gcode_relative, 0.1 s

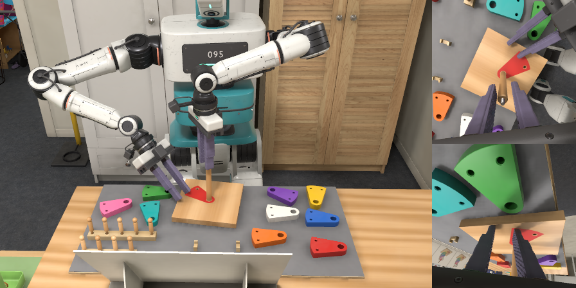R 372 -127 846, 44 55 -71, -78 62 0, 32. L 391 -49 970, -1 0 -100, -93 -37 0, 27. Base. Camera 1426 -102 1681, -84 7 -53, 9 100 -1

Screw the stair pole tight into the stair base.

T1 G91 G1 X0.0 Y0.0 Z0.0 A0.0 B0.0 C0.0 S32.3
T2 G91 G1 X0.0 Y-0.3 Z0.3 A0.0 B-0.1 C12.7 S27.3
